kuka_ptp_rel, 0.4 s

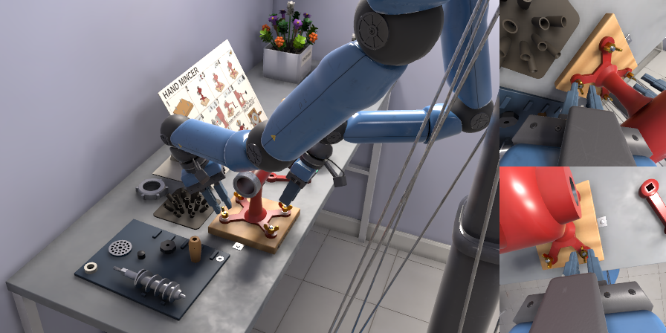R joints -29 -27 117 -6 -69 34, 328 -103 77, 37 10 -92, -4 -99 -12, 20. L joints -22 31 48 17 -100 -37, 464 -10 69, -44 -12 -89, -76 -48 44, 20. Torso joints 845. Base. Camera -40 945 901, 34 -76 -55, -91 -42 1

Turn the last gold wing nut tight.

R: PTP_REL {A1 -0.02, A2 0.36, A3 -0.14, A4 -0.13, A5 -0.66, A6 -43.63}
L: PTP_REL {A1 0.08, A2 -0.28, A3 1.56, A4 0.19, A5 -1.31, A6 42.00}
